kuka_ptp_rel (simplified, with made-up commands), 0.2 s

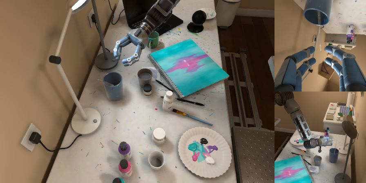R joints 24 61 87 86 67 110, 906 -54 246, 51 78 -36, -86 46 -22, 26, tips 18 -21 147, 18 21 147, -18 21 147, -18 -21 147. Torso joints 528. Base. Camera 724 528 833, 12 -58 -81, -99 -16 -3

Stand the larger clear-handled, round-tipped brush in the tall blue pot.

PTP_REL {A1 2.27, A2 -2.05, A3 2.79, A4 -1.61, A5 1.09, A6 -0.91}
GRIP(25.8)
